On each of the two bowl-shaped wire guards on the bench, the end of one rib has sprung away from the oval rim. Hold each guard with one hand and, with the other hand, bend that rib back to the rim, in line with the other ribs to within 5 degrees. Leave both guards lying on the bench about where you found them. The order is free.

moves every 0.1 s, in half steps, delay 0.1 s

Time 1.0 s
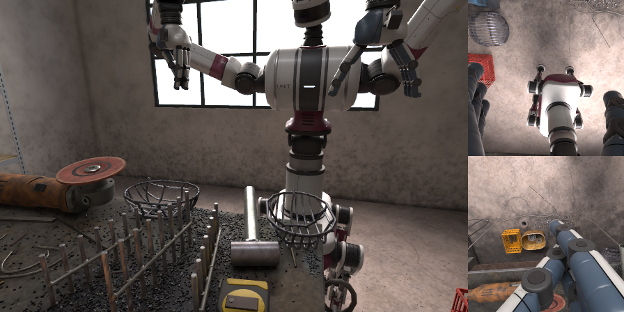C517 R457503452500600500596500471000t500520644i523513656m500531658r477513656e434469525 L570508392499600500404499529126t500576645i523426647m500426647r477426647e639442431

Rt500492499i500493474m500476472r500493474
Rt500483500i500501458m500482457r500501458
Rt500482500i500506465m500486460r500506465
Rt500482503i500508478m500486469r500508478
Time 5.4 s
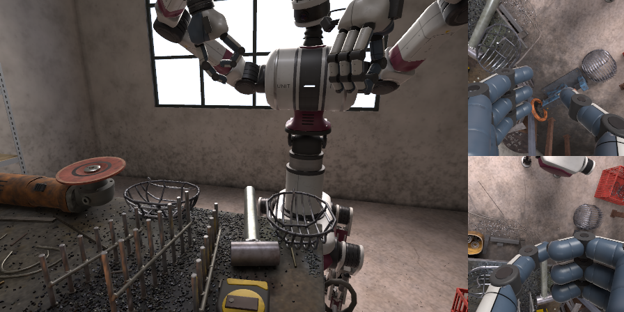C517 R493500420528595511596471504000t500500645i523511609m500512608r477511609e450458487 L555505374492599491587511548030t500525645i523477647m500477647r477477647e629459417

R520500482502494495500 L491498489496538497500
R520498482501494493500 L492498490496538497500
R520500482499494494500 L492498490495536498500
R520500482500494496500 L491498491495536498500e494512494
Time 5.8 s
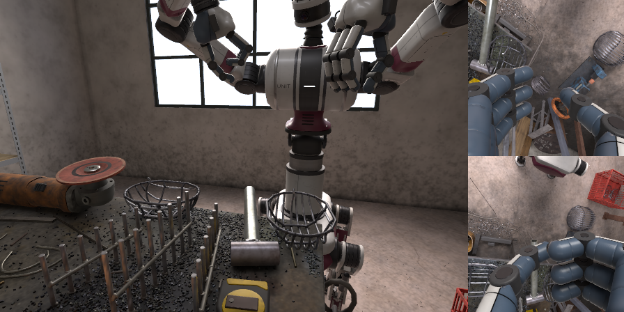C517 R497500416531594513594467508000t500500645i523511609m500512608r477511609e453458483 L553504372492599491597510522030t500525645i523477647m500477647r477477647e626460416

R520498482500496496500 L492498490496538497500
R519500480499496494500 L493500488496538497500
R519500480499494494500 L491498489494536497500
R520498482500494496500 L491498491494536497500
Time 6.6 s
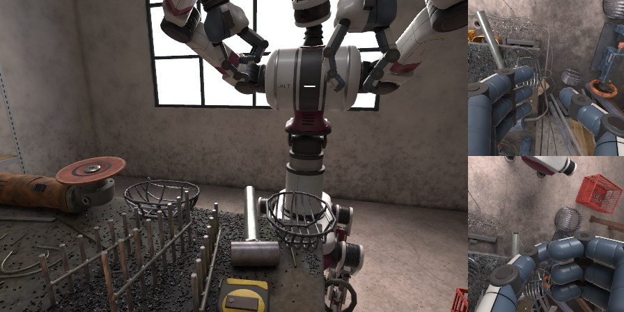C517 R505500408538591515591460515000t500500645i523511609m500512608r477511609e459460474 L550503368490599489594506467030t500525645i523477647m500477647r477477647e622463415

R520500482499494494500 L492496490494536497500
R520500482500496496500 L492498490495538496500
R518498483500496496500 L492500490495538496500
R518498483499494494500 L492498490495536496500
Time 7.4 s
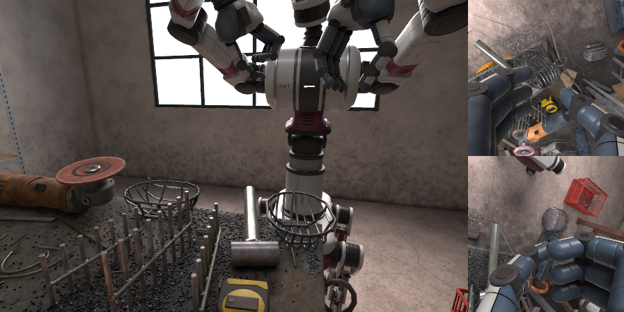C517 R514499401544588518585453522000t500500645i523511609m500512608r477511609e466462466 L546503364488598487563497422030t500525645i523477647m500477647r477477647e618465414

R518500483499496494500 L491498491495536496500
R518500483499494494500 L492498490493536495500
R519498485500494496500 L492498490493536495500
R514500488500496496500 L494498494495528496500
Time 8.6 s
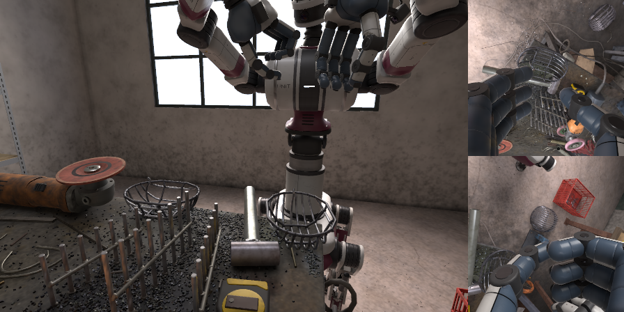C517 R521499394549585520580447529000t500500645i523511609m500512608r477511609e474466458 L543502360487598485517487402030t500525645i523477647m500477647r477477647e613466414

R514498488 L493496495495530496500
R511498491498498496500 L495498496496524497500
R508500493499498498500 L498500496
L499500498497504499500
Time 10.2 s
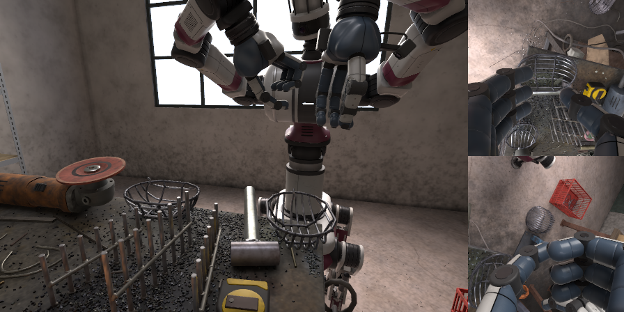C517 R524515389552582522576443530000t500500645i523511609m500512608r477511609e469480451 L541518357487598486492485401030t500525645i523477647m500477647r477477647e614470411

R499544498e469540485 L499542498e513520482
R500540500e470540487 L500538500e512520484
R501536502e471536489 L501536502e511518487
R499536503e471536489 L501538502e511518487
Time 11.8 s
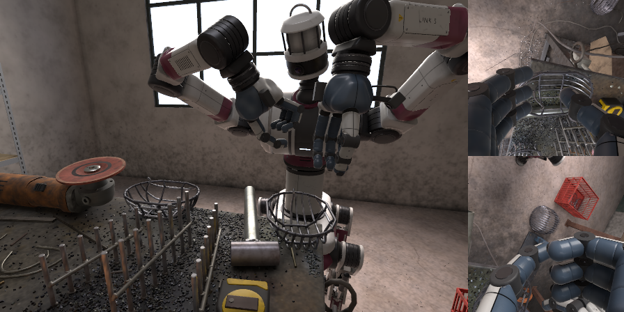C517 R525535391552583520577444531000t500500645i523511609m500512608r477511609e453500446 L542537359487598484493483402030t500525645i523477647m500477647r477477647e622486400

R500500500e499510494 L483500473e475526480
R500502496e499518489 L470506455503500501500e462546468
R497504490e501518486 L461510442e440548469
R498502488500498500500e503514489 L456510437e428538481
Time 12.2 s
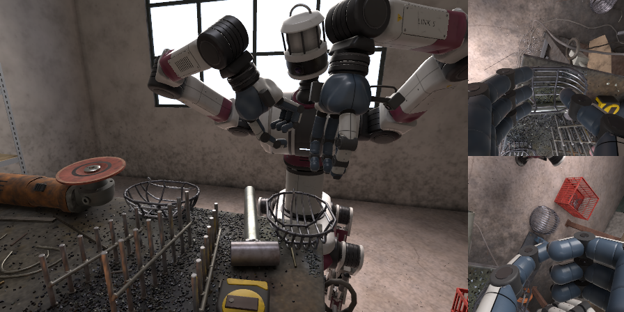C517 R524535391552583521577444531000t500500645i523511609m500512608r477511609e453502445 L538537354486598484493483402030t500525645i523477647m500477647r477477647e617491396

R498502488e507514484 L456512437500500500500e416536489
R497506479e509520479 L458522436
R494510469e512526473 L459532438502500499500
R494508460e520530466 L467540452503500501500
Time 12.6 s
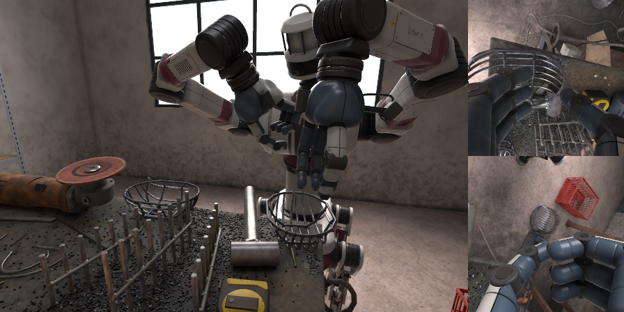C517 R524535387552583521577444532000t500500645i523511609m500512608r477511609e454505442 L529540340487598486492485401030t500525645i523477647m500477647r477477647e600500393

R491508450e530526463 L476550470503500501500
R491512439501500502500 L490552485504500500500
R490514437 L495546496506500499500
R492512448 L500536500504500500500
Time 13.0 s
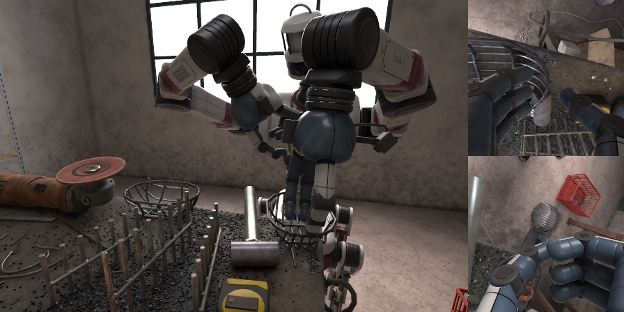C517 R522537377552583522577444531000t500500645i523511609m500512608r477511609e460510434 L524550333487599490492489401030t500525645i523477647m500477647r477477647e587509394

R492510456 L501528502504500500500
R494506464 L501522502504500500500
R495506471500500500500 L499520503504500500500
R496506477 L499518503
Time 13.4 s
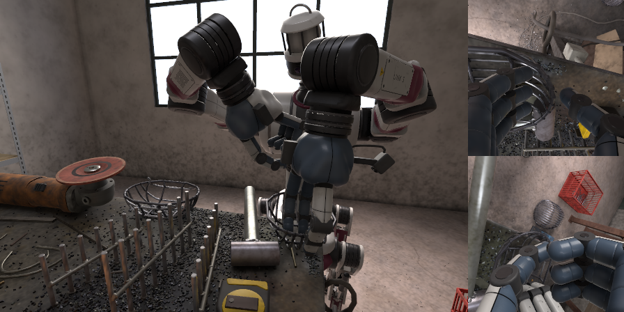C517 R520539367552583522577444531000t500500645i523511609m500512608r477511609e470512428 L524556334487599494492493401030t500525645i523477647m500477647r477477647e587512392

R498504483 L500514500502500499500
R499502489 L500508500502500499500
hold
hold
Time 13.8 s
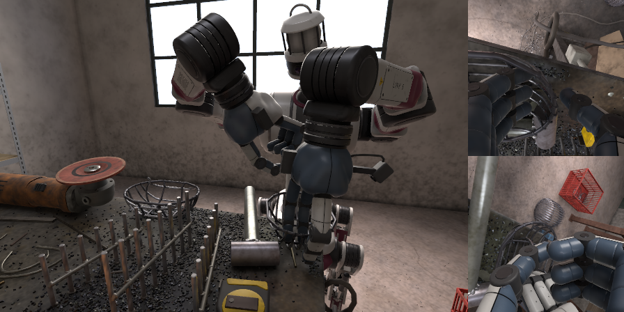C517 R519539364552583522577444531000t500500645i523511609m500512608r477511609e475513426 L524559334487599495492494400030t500525645i523477647m500477647r477477647e587514392

hold
Lt500488500i500506501m500506501r500506501
Lt500478493i500514496m500514496r500514496
Lt500478491i500514495m500514495r500514495
Lt500478490i500514495m500514495r500514495
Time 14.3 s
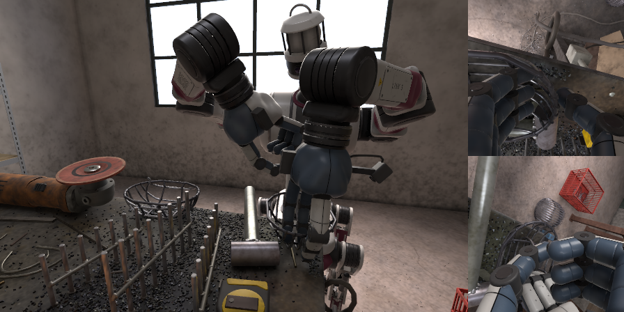C517 R519540363552583522577444531000t500500645i523511609m500512608r477511609e475513426 L524559334487599495492494400016t500516644i523482647m500482647r477482647e587514392

Lt500479489i500514495m500513494r500513494
Lt500478487i500513495m500513494r500513494
L499504498
Lm500511495r500510496
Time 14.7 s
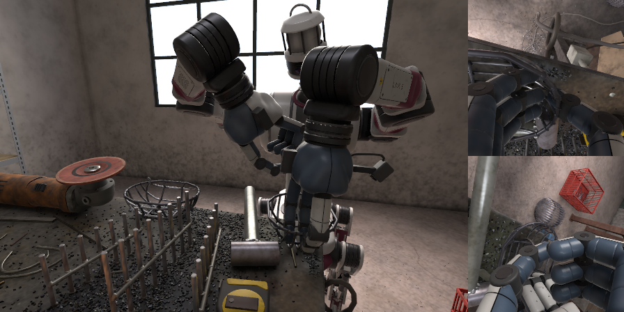C517 R519540363552583522577444531000t500500645i523511609m500512608r477511609e475512426 L524559334488599496492495400002t500511642i523484645m500492643r477490643e587514392

Lm500509496
Lr500508497
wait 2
R501502497 L498504501500494500500
R504502495 L502504504503488501500
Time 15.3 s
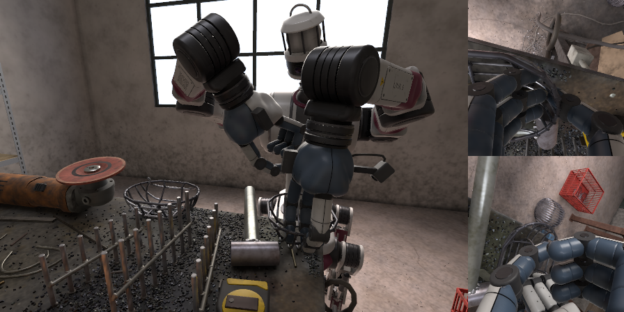C517 R519540363552583522577444531000t500500645i523511609m500512608r477511609e475513426 L524559334487599497492496400001t500511642i523485645m500493642r477491642e587514392

R508504493 L503504505504484500500
R509504495 L507502508506480499500
R509506495 L506502511509478500500
R510504492 L506502511510478501500
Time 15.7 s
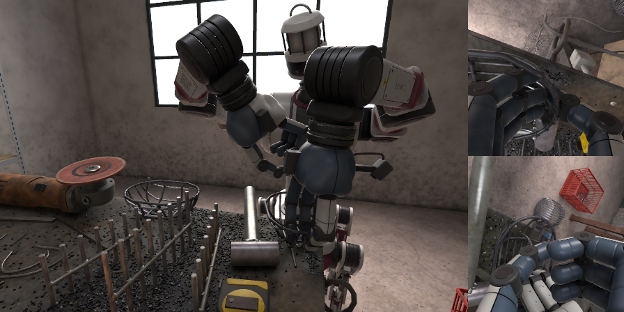C517 R521540362552583522577444531000t500500645i523511609m500512608r477511609e476513425 L526559336488599500502500400000t500511642i523486645m500493642r477491642e587514392

R510506492498500501500 L508502510510480501500
R508506493 L508502510510480501500
R505508493 L506502511513480502500
R507508492 L506504511513482502500
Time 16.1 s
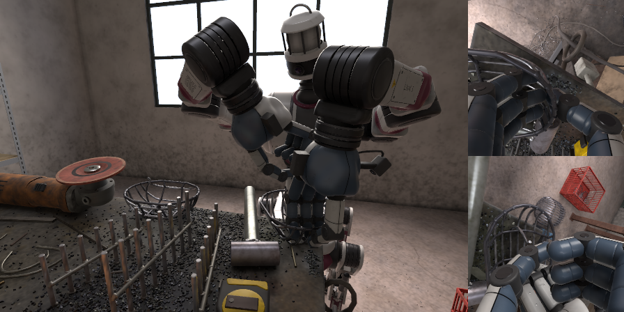C517 R523541361551583522577444532000t500500645i523511609m500512608r477511609e479513424 L527559338487599506515508401000t500509641i523486644m500493642r477491642e589514391

R505510493500502500500 L505504509511486503500
R503508496 L503502505508488502500
R501504497
L498502501
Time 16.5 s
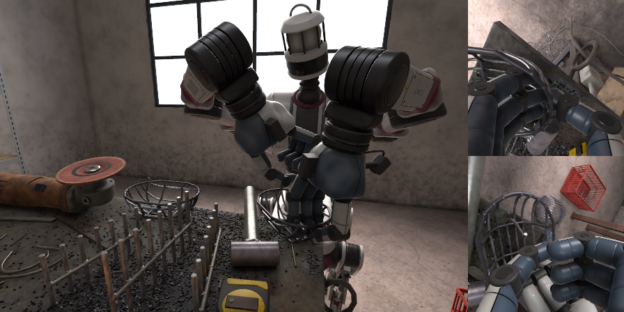C517 R524543360551583521577444531000t500500645i523511609m500512608r477511609e480514423 L529559340483598513527518405000t500508641i523487644m500493642r477491643e591515390

hold
hold
R497512499500498500500
R495524498500496500500
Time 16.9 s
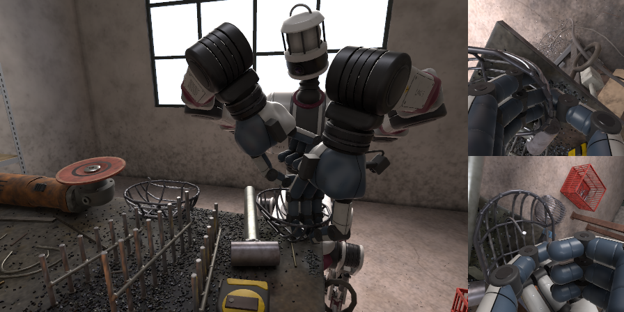C517 R524543359551583521577444531000t500500645i523511609m500512608r477511609e480514423 L528559340483598514528518406000t500508641i523487644m500493642r477491643e591515390

R495530498500496500500
R496530497500496500500
R497526499 L500500500
R498522501
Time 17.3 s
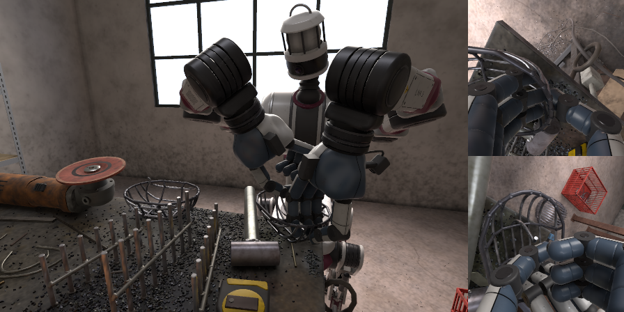C517 R523549359551583523576444533000t500500645i523511609m500512608r477511609e479517423 L528559340483598514528518406000t500508641i523487644m500493642r477491643e591515390

R496512505
R498502508
R498494508
R498494508
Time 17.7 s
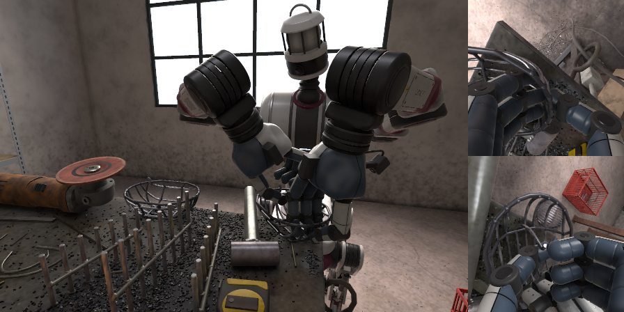C517 R522552360551583523576444533000t500500645i523511609m500512608r477511609e476518423 L529559340483598514528518406000t500508641i523487644m500493642r477491643e591515390

R497494506 L502504492496500500500
R497494506 L505506484493500499500
R496494509 L508506477489498497500
R493492513t500503499 L510508472486498496500
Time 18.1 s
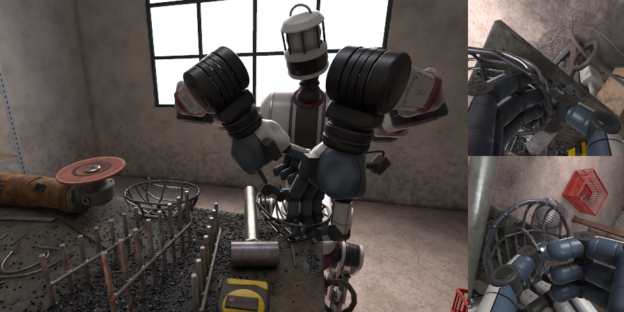C517 R522551361551583522576445534000t500498646i523511609m500512608r477511609e475518424 L528559340483598513527517405000t500507640i523485645m500491643r477490643e592515390

R493490516 L514510467485498494500
R491490516t500506497 L516514464485496494500
R488488520t500508496 L517516461485496494500t500486490
R488488525503500501500t500509496 L519516460483496494500t500487490
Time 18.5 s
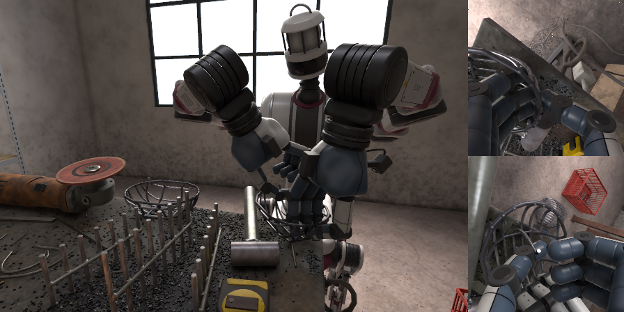C517 R522550362551583522576444534000t500494648i523511609m500512608r477511609e473517425 L529558337484598508527512404000t500500637i523476647m500483645r477481646e591514390

R487490526 L521518463t500487489
R485492527t500511495 Lt500487489
R486492524t500512494 Lt500487488
R487492521t500513494
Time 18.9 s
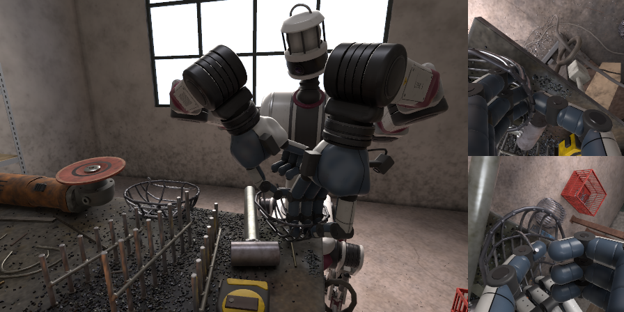C517 R522550364551583522575444535002t500492648i523511609m500512608r477511609e470517426 L529558336485599504527508404002t500494633i523468649m500474647r477473648e592513390

R487492518t500514493 L517518468
Rt500515493
R489492517t500516492
Rt500516492
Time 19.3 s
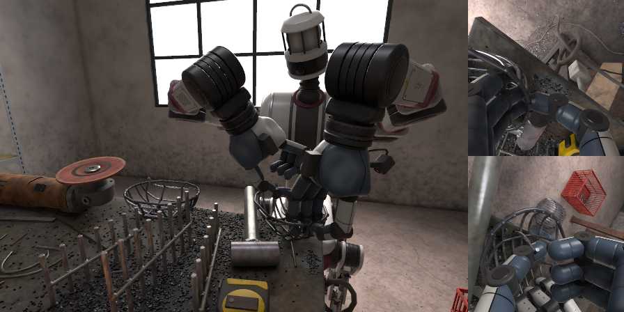C517 R521550365552583522575444536001t500493648i523511609m500512608r477511609e469517427 L529558336485599505527509404001t500491631i523466649m500472647r477471648e591513390

Rt500517491
R488490520t500518491
R488490523503502505500t500518491
R487492526502502508500t500519490
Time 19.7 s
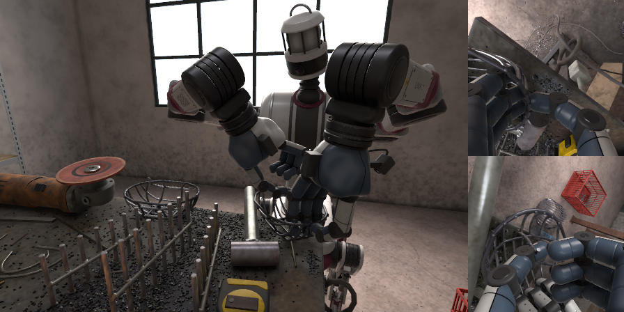C517 R521550365551583522575444535000t500495647i523511609m500512608r477511609e468517427 L529558336485599505527509404002t500491631i523466649m500472648r477470648e591513390

R488496527502502508500t500519490 L518516467
R487498530500502509500t500520489
R487498530500502509500t500519489
R490500531502502508500
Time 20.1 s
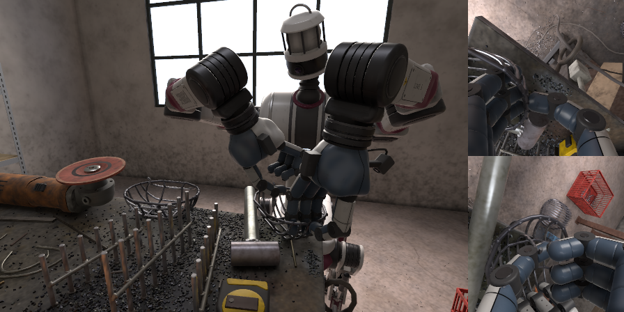C517 R520552367547586520578449536000t500500645i523511609m500512608r477511609e466516429 L529558336485599505527509404002t500490630i523465649m500470648r477468648e591513391

R489502529502502508500t500517490 L520516466485494494500
R489502529500502509500
R490502531500500509500t500514492
R490504531500500509500
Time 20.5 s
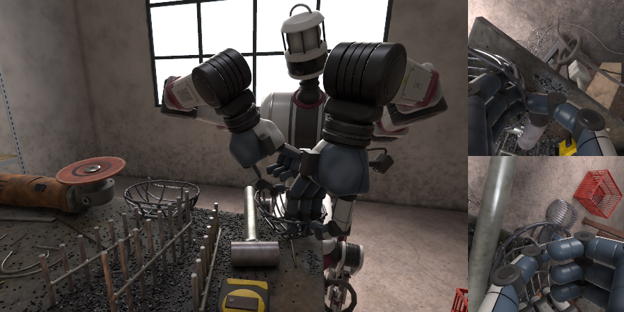C517 R520553369543588518580453537000t500504643i523511609m500512608r477511609e463515431 L529558336485599504527508404003t500489629i523463649m500469648r477467649e591513391

R490504528500502509500t500511493
R490506528t500510494
R490508531503500505500
R490510531t500508496
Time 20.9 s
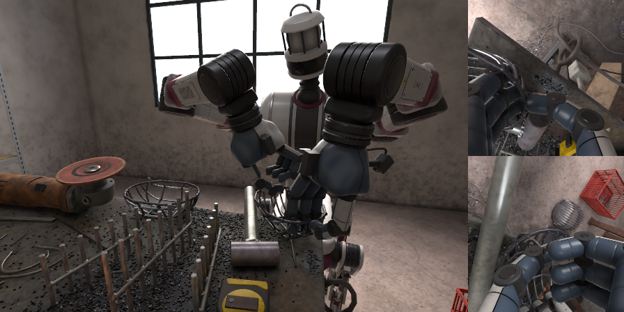C517 R519554371540590516582457537000t500506642i523511609m500512608r477511609e462514432 L529558336485599504527508404003t500488629i523463649m500468648r477466649e591513390

R490510528t500507496
R490510528t500506497
Rt500505497
R493508524t500504498
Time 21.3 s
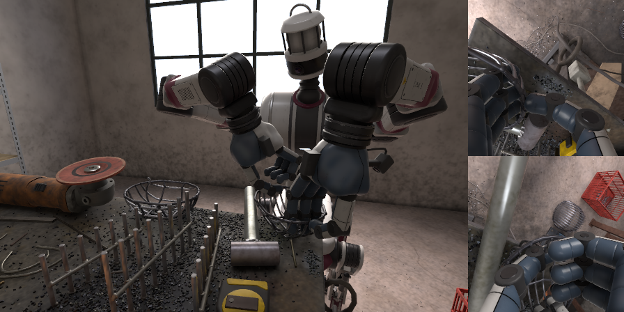C517 R518555372539591516583458537000t500508641i523511609m500512608r477511609e460514433 L529558336485599504527508404003t500488628i523462649m500468649r477465649e591513391

Rt500503499
R492506523t500502499
Rt500501500
Rt500500501
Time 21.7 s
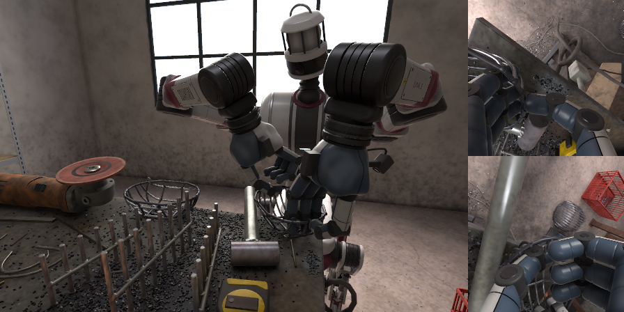C517 R518555372539591516583458537000t500507642i523511609m500512608r477511609e460514433 L529558336485599504527508404003t500488627i523462649m500467649r477465649e591513390

R492508523t500499501 L518516463
Rt500498501
R490512524t500498501 L519516460
R491512525t500497501 L519516460485494494500
R488514525t500496501 L519516460
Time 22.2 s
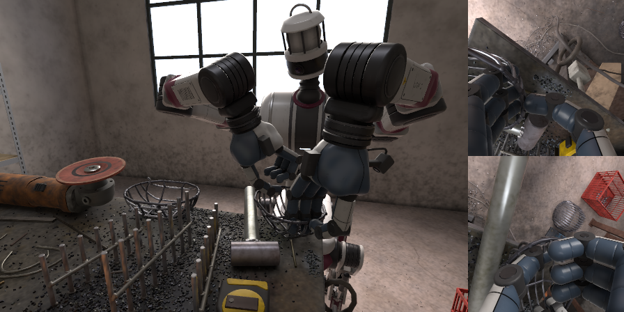C517 R518555373539591516583458538000t500505643i523511609m500512608r477511609e460514433 L529558336485599504527508404003t500487627i523462649m500467649r477465649e591513391

Rt500495502
Rt500494503 L519516460
Rt500493503
Rt500493503
Rt500493503
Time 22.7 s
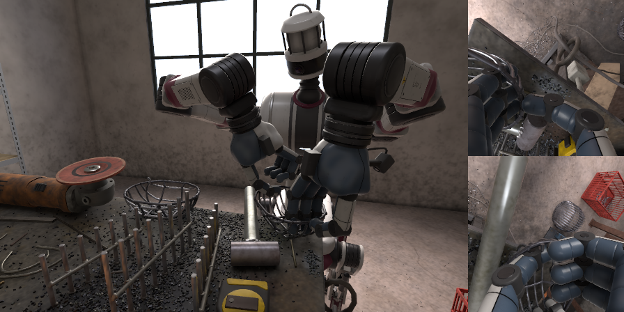C517 R519555373539591515583458538000t500503643i523511609m500512608r477511609e459514434 L529558336486599504527507404003t500486627i523460649m500466649r477464649e591513391

Rt500493504 L518516463
R490512515t500492504 L515516469492494498500
R491510509 L512516477497496499500
R493506504 L507516484500496500500
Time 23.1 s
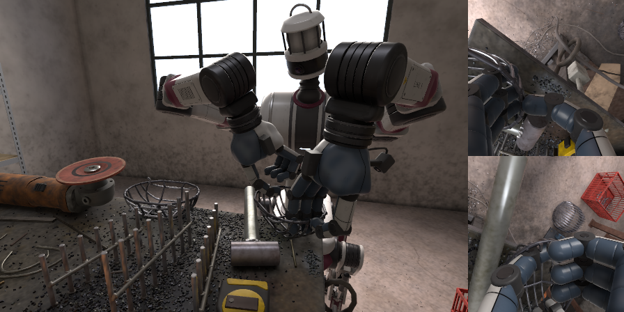C517 R519555373539591516582458538000t500502644i523511609m500512608r477511609e459514434 L530558336485599505528509404002t500487626i523461649m500467649r477465649e591513391

R495504496t500492503 L503512494500496500500
R501500486t500492503 L501512497500498500500
R506496474 L499510498501500502500
R507486476 L497510499500498500500
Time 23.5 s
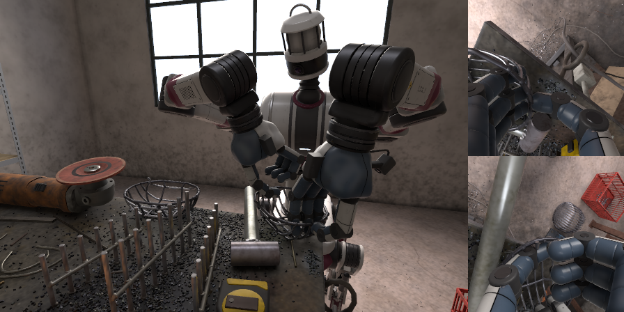C517 R519554371538591517583458537000t500497646i523511609m500512608r477511609e462514432 L530559337484598510528515405000t500495632i523472648m500478647r477477647e591514390

R505474484t500500501 L497508499
R503464494t500504499
R501462497t500506498 L497508495493500499500
R499468498 L496508493492504498500i500519493m500518493r500515494
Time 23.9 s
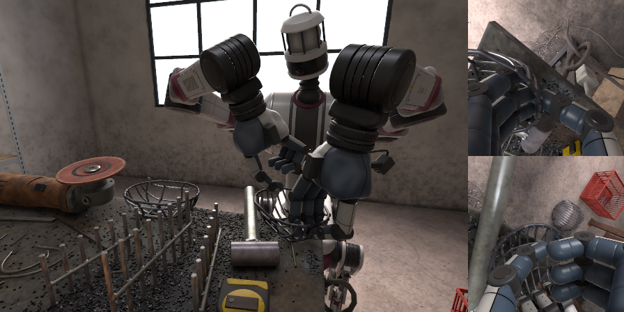C517 R520548368538591517583458537000t500496647i523511609m500512608r477511609e467511430 L530559338483598511529516405000t500498637i523477647m500483646r477483646e591514390

R499476498500498500500 L493506492489508497500m500517493
R497478499496490500500 L491506489486514496500
R496474500490482499500 L491506487482518496500i500519494r500514495
R491478500488476500500 L489506488482520496500r500513495
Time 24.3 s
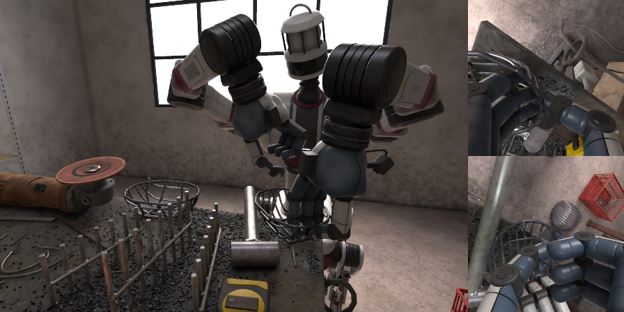C517 R519542369537591517581459542000t500500646i523511609m500512608r477511609e469508430 L528558337485599507521510403000t500500637i523476647m500483646r477483646e590514391

R489484501488472500500 L491506487482520496500
R489490501487470501500 L491508484485520497500
R488490502487470501500 L490508485485520497500
R488490502487470501500 L491508487486522499500
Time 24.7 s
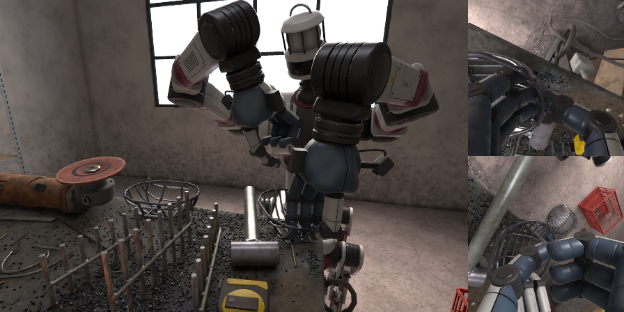C517 R517538369534593515570464562000t500500646i523511609m500512608r477511609e469507431 L527558336487599501508502400000t500501637i523476647m500484646r477484645e588513392

R488492502488470500500 L491508487486522499500
R491492500491474500500 L493508488487518501500
R493494499493482499500 L493508488488514500500
R497496499496490500500
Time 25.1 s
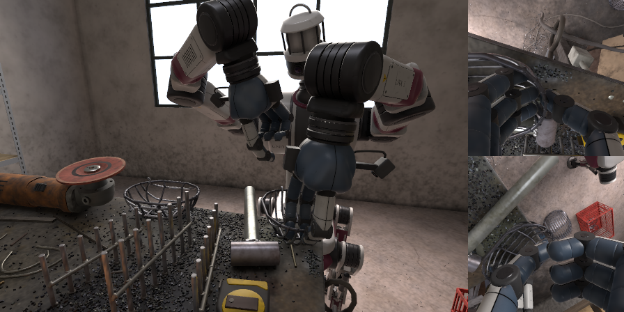C517 R515535370531594514556470577000t500500646i523511609m500512608r477511609e468506432 L525558335487599497495497400001t500503638i523476647m500484645r477484645e587513392

hold
hold
hold
hold
hold
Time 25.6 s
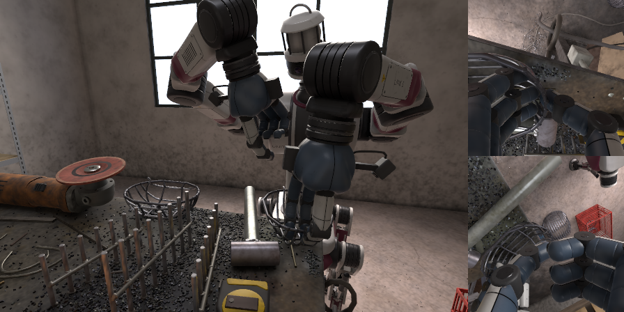C517 R515535370531594514554471579000t500500646i523511609m500512608r477511609e468505432 L525558334487599497493496400001t500503638i523476647m500484645r477484645e586513393

R500504496
hold
R501504497
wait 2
Lt500494495i500497500m500506501r500492500
